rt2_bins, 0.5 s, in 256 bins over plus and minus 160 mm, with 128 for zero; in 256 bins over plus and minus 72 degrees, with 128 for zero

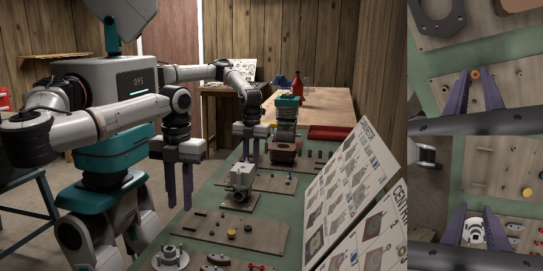R 385 -216 95, 0 0 -100, 100 3 0, 30. L 440 251 23, 0 0 -100, 100 -5 0, 22. Base. Camera 732 -863 480, -38 88 -28, 92 39 -3

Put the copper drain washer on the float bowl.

0 128 128 128 128 128 128 195 127 128 118 128 128 128 212 128 128 128
